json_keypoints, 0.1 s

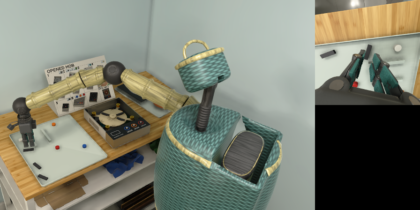R 909 132 63, -1 0 -100, 73 -68 -1, 23. Base. Camera -215 926 1233, 37 -74 -57, -86 -50 10
{"arm": {"points": [911.0, 132.3, 183.3, 893.4, 146.6, 63.5, 925.1, 116.8, 63.2]}, "base": [0.0, 0.0, 0.000]}

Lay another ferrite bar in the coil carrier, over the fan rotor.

{"arm": {"points": [915.4, 141.5, 172.0, 899.1, 156.3, 52.1, 930.7, 126.5, 52.0]}}
